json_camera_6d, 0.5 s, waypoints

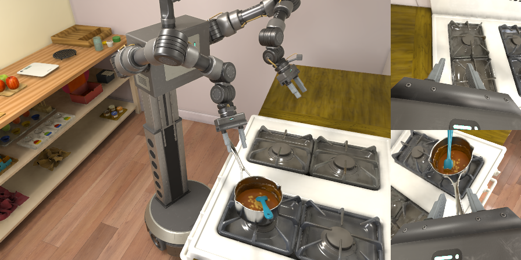R 156 64 1188, 25 97 -3, -94 24 -23, 50. L 469 -168 1411, 60 80 6, -61 50 -61, 50. Base. Camera 1988, -5 -80 -60
{"right": {"position": [0.156, 0.064, 1.188], "rotation": [0.221, -0.083, -0.972, -0.943, 0.238, -0.234], "gripper": 0.050}, "left": {"position": [0.469, -0.168, 1.411], "rotation": [0.519, -0.331, -0.788, -0.610, 0.502, -0.613], "gripper": 0.050}, "base": [0.000, 0.000, 0.000]}

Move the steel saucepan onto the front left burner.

{"right": {"position": [0.160, 0.084, 1.193], "rotation": [0.220, -0.083, -0.972, -0.943, 0.238, -0.234], "gripper": 0.040}, "left": {"position": [0.469, -0.168, 1.411], "rotation": [0.520, -0.331, -0.788, -0.610, 0.502, -0.613], "gripper": 0.050}, "base": [0.000, 0.000, 0.000]}
